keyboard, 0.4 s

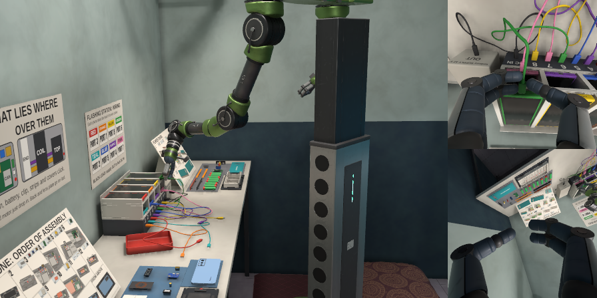R 404 281 2429, -73 68 9, -36 -26 -89, 19, tips 0 -19 130, 12 17 131, -12 18 130. L -279 597 1986, -23 97 2, -11 -1 -99, 8, tips 0 15 130, 12 -8 131, -12 -13 131. Base. Camera 735, -1 23 97, 100 3 0

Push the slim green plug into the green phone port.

R> x1 L> a1 f1 l1 x8 thumb 0 -13 -9 index 0 7 -6 middle 0 10 -5
